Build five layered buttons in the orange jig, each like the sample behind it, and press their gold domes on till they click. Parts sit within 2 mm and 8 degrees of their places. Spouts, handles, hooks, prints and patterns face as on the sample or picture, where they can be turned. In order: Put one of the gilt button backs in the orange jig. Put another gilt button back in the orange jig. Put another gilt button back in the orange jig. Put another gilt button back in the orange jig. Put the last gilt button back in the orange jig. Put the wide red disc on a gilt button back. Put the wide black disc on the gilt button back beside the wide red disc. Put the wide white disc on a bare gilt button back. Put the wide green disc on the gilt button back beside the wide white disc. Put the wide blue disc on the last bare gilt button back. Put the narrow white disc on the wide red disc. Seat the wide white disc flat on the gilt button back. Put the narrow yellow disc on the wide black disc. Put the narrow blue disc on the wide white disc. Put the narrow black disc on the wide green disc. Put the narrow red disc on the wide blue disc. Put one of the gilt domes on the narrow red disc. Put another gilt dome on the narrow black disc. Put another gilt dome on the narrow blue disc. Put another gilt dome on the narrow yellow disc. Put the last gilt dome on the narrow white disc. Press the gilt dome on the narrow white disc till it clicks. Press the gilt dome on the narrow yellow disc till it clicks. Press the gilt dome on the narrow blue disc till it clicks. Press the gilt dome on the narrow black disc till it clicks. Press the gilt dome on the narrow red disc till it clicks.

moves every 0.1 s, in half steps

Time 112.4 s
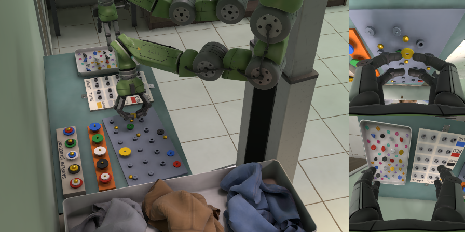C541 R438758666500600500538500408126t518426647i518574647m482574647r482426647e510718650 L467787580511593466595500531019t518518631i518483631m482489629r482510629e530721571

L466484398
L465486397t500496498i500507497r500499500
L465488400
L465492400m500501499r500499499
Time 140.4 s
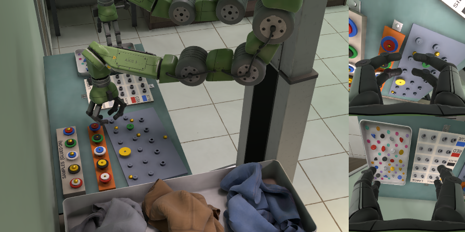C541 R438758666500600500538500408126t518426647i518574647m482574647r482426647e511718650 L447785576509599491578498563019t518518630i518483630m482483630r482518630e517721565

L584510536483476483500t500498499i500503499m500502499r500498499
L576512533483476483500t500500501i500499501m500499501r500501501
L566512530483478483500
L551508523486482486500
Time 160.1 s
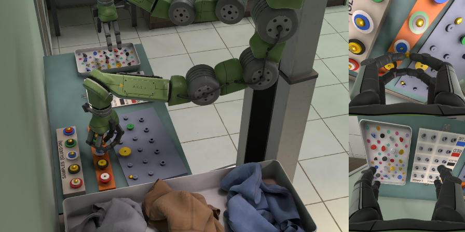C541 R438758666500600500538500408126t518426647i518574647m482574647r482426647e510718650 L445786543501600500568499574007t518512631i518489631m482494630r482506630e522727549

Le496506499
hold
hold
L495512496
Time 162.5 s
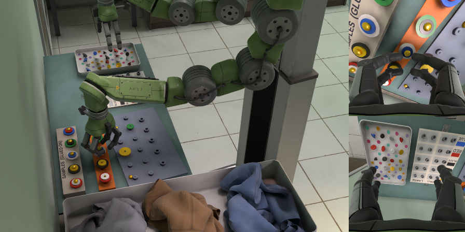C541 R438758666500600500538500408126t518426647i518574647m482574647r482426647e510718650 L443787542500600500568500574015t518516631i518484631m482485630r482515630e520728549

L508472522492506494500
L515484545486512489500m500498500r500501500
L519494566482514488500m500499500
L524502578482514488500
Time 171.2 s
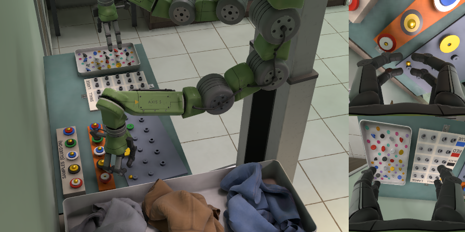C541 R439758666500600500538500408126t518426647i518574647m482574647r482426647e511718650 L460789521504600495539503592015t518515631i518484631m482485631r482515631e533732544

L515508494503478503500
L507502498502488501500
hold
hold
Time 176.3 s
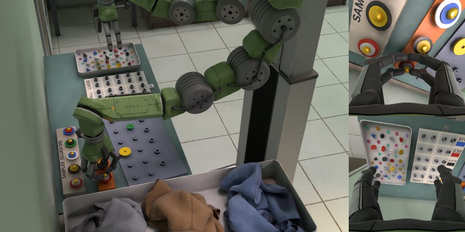C541 R439758666500600500538500408126t518426647i518574647m482574647r482426647e511717650 L444791518504600501571497571000t518509630i518494630m482488631r482513631e516727539

Lt500508501i500490501m500497500r500503500
L502500501i500491501
hold
Lt500501500i500498500
L503498500
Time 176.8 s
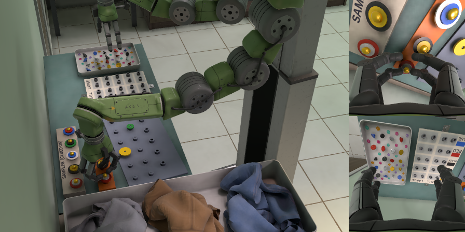C541 R438758666500600500538500408126t518426647i518574647m482574647r482426647e511717650 L444791518504600501571497571016t518516631i518484631m482485630r482515630e516727539

L503492500t500499500
L503484500t500496500i500503500m500503500r500497500
L503474500t500494500i500505500m500505500r500495500
L505468497i500505500
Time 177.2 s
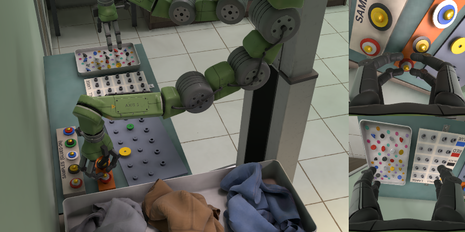C541 R438758666500600500538500408126t518426647i518574647m482574647r482426647e511717650 L444788518504600501571497571010t518512631i518487631m482487631r482513631e516726539

L521472481499494502500t500496500i500505500m500505500r500495500
L539484467499490504500t500497500i500505500m500505500r500495500
L546494462499488507500t500496500i500505500m500505500r500495500
L538498469501492506500t500496500i500505500m500505500r500495500
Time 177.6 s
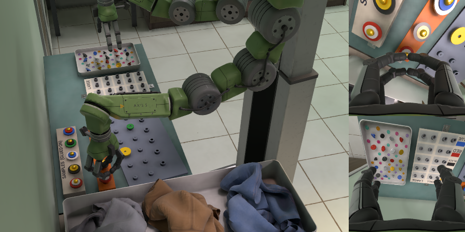C541 R438758666500600500538500408126t518426647i518574647m482574647r482426647e511717650 L450784513501600500567500574000t518508631i518492631m482493631r482507631e523728538

L523500480500494503500t500500499i500502499m500502499r500498499
Lt500498498i500504497m500504497r500496497
Li500505497m500505497r500495497
Li500504498m500504498r500496498
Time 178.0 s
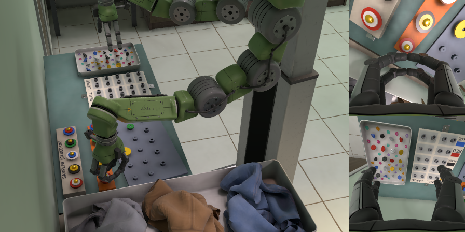C541 R439758666500600500538500408126t518426647i518574647m482574647r482426647e511717650 L453785510499600500565500576000t518507630i518494630m482494630r482506630e525729537

hold
hold
L496508505
L490518510
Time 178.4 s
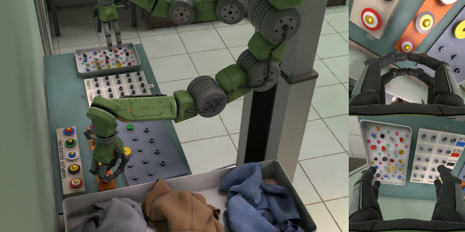C541 R439758666500600500538500408126t518426647i518574647m482574647r482426647e511717650 L452785511500600500565500576000t518507630i518494630m482494630r482506630e525729537

L491522508
L497520503m500503498r500497498
L503520500i500503498
L506522499
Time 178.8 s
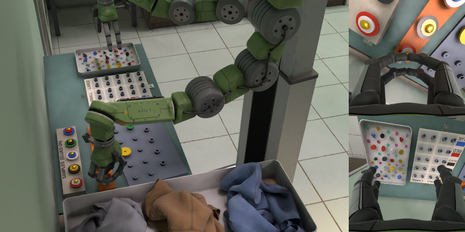C541 R438758666500600500538500408126t518426647i518574647m482574647r482426647e511717650 L450789512500600500565500576000t518507630i518494630m482494630r482506630e524730537

L508524496t500496498i500506497m500507496r500493496
L510532498t500491496i500514492m500514491r500486491
L510538498t500487492i500520486m500521484r500479484
L511544496t500487493i500521487m500521484r500479484
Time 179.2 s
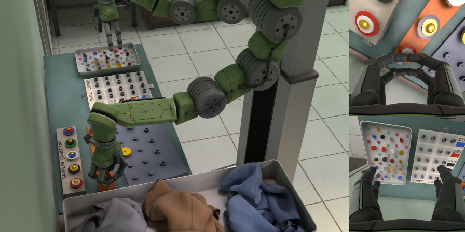C541 R439758667500600500538500407126t518426647i518574647m482574647r482426647e510717650 L450791512497600500565502576000t518506627i518494628m482494630r482506630e524731537

L511544496499500494500i500521488
Lt500488496i500520490
hold
hold
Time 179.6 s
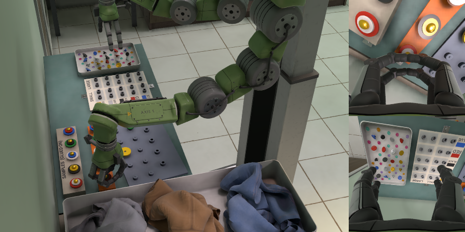C541 R439758667500600500538500408126t518426647i518574647m482574647r482426647e510718650 L450791512496600500565502576000t518506626i518495626m482494630r482506630e524731537

L507510498t500489497i500518492m500519487r500481487
L503482503t500495500i500509497m500510493r500490493
L496470515t500503503i500499502m500499499r500501499
L492464529t500500502i500501501m500502500r500498500
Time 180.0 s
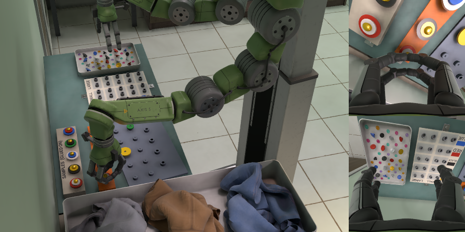C541 R438758665501600500538500408126t518426647i518574647m482574647r482426647e510718650 L449787513500600500565500576000t518507629i518494630m482494630r482506630e524729538

L493474553t500500501i500502500m500502500r500498500
L491488565t500495497i500509495m500510495r500490495e493500525
L491506559t500498498i500505497m500505497r500495497e491504521
L491516544t500499499i500503498m500504498r500496498e493506515
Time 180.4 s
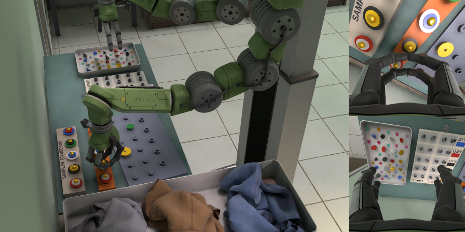C541 R439758666500600500538500408126t518426647i518574647m482574647r482426647e511718650 L448786525500600499565501576000t518507630i518495630m482494630r482506630e523729542

L495520522i500502499m500503499r500497499e494504508
L501520506m500503498r500497498e499506502
Re497498500 L504520498e501508498
L507520498m500503498r500497498e501508498
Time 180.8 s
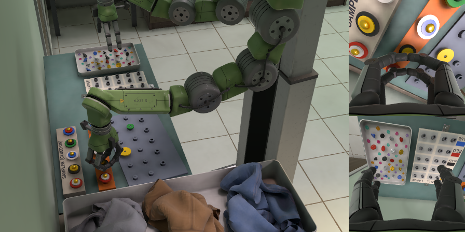C541 R438758666500600500538500408126t518426647i518574647m482574647r482426647e510718650 L447790527500600500565500576000t518507629i518495630m482494631r482506631e522730543

L508524496t500497499i500505497m500506496r500494496e501508498
L510532498t500492496i500513493m500514491r500486491e501512498
L511538496t500487493i500519487m500521484r500479484
L512542494i500520488
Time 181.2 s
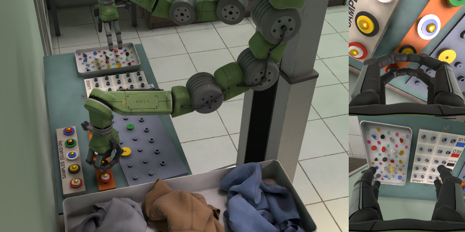C541 R439758667500600500538500407126t518426647i518574647m482574647r482426647e510718650 L447791527497600500565502576000t518506626i518495626m482494630r482506630e523731543

L512542494
hold
Lt500488496
hold
L511536496i500519491m500521485r500479485
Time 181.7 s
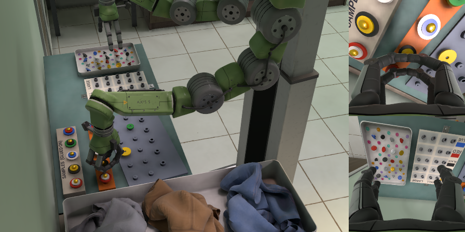C541 R439758667500600500538500408126t518426647i518574647m482574647r482426647e510718650 L447791527496600500565502576000t518506626i518495626m482494630r482506630e523731543

L507510498t500492498i500514495m500515490r500484490
L502482501t500499502i500503501m500504497r500495497
L497470513t500504503i500495503m500496500r500504500
L493464531t500500502i500500502m500502500r500498500
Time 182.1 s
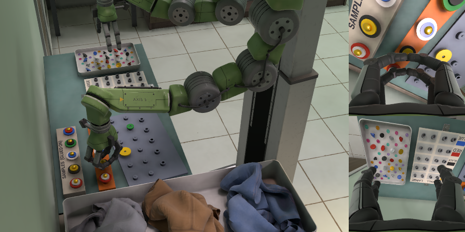C541 R438758666501600500538500408126t518426647i518574647m482574647r482426647e510718650 L446787528500600500565500576000t518508630i518493630m482493630r482507630e522729543

L493476553t500499500i500503499m500504498r500496498
L491488565t500493496i500512493m500513493r500487493
L489504558t500488491i500518487m500519486r500481486
L490514541t500487491i500519486m500521485r500479485
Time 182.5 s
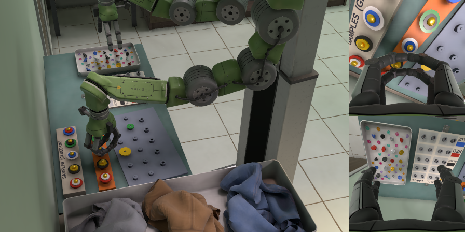C541 R439758666500600500538500407126t518426647i518574647m482574647r482426647e511718650 L444786540500600499565501576000t518506629i518495629m482494630r482506630e521728548

L494520521
L501520506t500490493i500516489m500519487r500481487
L506520499t500494496i500511493m500513491r500486491
L507520498t500499498i500505497m500507495r500493495
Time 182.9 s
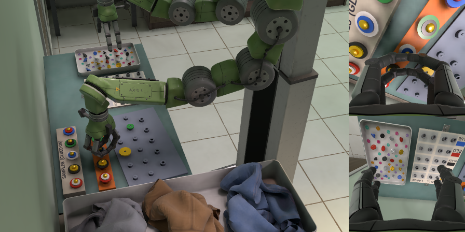C541 R438758666500600500538500408126t518426647i518574647m482574647r482426647e510718650 L443790542500600500565501576000t518506629i518495629m482494630r482505630e520728549

L508522496t500502500i500499500m500502498r500498498
L509530495t500497498i500507496m500510493r500490493
L511536496t500491496i500514492m500517488r500483488
L512540494t500489496i500517491m500521485r500479485
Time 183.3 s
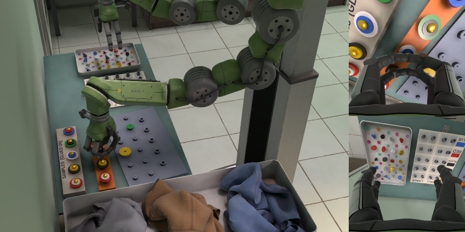C541 R439758666500600500538500408126t518426647i518574647m482574647r482426647e510718650 L443791542497600500565502576000t518506625i518495625m482494630r482506630e521729549

L512540494
hold
Lt500488496i500518491
hold
L512534494i500518492
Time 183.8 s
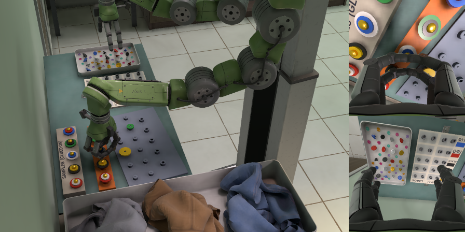C541 R439758667500600500538500408126t518426647i518574647m482574647r482426647e510718650 L443791542496600501565502576000t518506625i518495625m482494630r482505630e521730549

L508508496t500492498i500513495m500516489r500484489
Re500498500 L502480501t500499502i500503501m500505496r500496496e489492504
L496468515t500504504i500496504m500496500r500504500
L492462532t500501503i500499503m500502500r500498500
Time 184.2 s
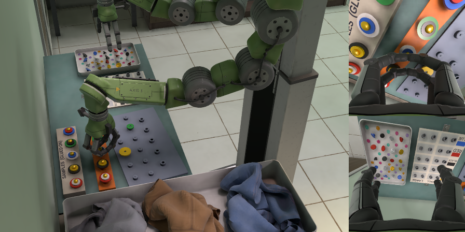C541 R438758666500600500538500408126t518426647i518574647m482574647r482426647e510718650 L443789542499600500565500576000t518507628i518495628m482494630r482506630e520729549

L494476552t500497502i500502502
L491490565t500498501i500501501m500501501r500499501
L489504558t500495497i500508495m500508495r500492495
L492514542t500489492i500517488m500517488r500483488
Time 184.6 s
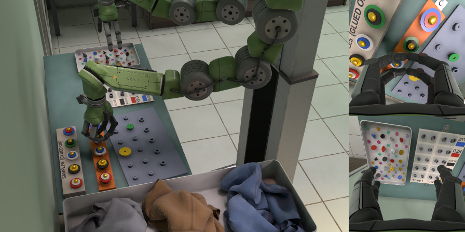C541 R439758666500600500538500408126t518426647i518574647m482574647r482426647e511718650 L440786554500600499565501576000t518507631i518494631m482494631r482506631e517726554

L495518519t500485489i500522483m500522483r500478483
L501520506t500488491i500518487m500519486r500481486
L505520497t500493495i500512492m500513491r500487491
L508520496t500498498i500506496m500506496r500494496
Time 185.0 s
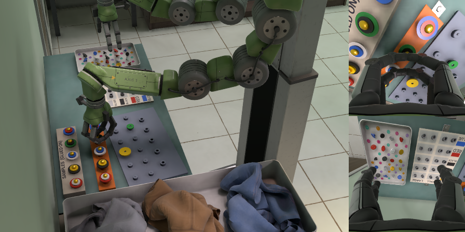C541 R438758666500600500538500408126t518426647i518574647m482574647r482426647e511718650 L439789557500600500565500576000t518505629i518495629m482495630r482505630e517727555

L508524496t500502500i500500499m500501499r500499499
L511532496t500499499i500504498m500505497r500495497
L512538494t500493497i500512494m500513491r500486491
L512542494t500488495i500519490m500520485r500479485
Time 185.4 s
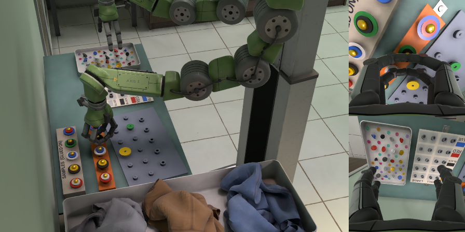C541 R439758666500600500538500408126t518426647i518574647m482574647r482426647e510718650 L439791557498600500565501576000t518506626i518495626m482494630r482506630e517728555

L512540494m500521485
hold
hold
L508508496t500488495m500520486
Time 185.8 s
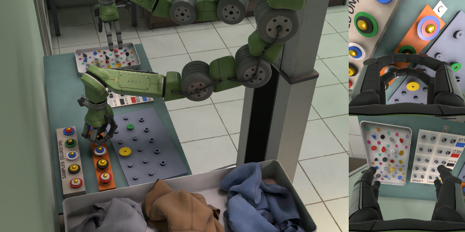C541 R439758666500600500538500408126t518426647i518574647m482574647r482426647e510718650 L439791557496600501565502576000t518506625i518494626m482495629r482505630e518728555

L503480503t500491498i500514495m500515490r500485490
L496468515t500499501i500504500m500504497r500496497
L492464529t500500502i500500502m500501501r500499501
L494476549t500499500i500502500m500503499r500496499
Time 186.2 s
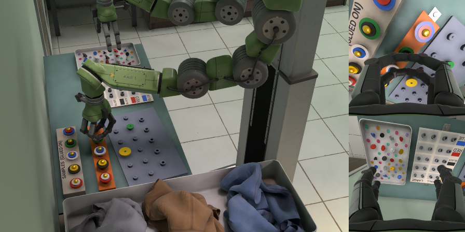C541 R438758666500600500538500408126t518426647i518574647m482574647r482426647e510718650 L438787559500600500565500576000t518507630i518494630m482494630r482506630e516725556

L493488563t500493496i500511494m500512493r500488493
L491504557t500488491i500519486m500520485r500480485
L490514541t500487490i500520485m500522484r500478483
L495520519t500487491
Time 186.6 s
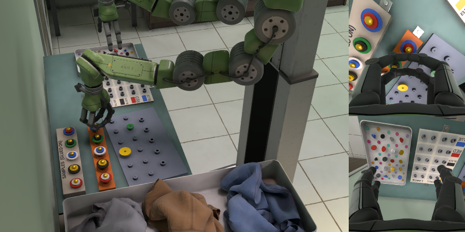C541 R439758666500600500538500408126t518426647i518574647m482574647r482426647e511718650 L436787571500600499565501576000t518506629i518496629m482495630r482505630e513723561

L501520506t500489492i500517488m500518487r500481486
L504520498t500494495i500511492m500512491r500487491
L507518498t500498498i500505497m500506496r500494496
L509524495
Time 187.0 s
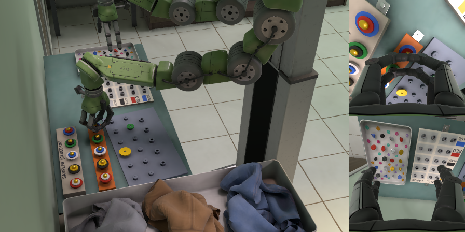C541 R439758666500600500538500408126t518426647i518574647m482574647r482426647e511718650 L436790572499600500565501576000t518506628i518496628m482494630r482505630e513724561

L511530496t500492496i500512493m500514491r500486490
L512538494t500488494i500518489m500521485r500479484
L512542494t500488494
L513542493
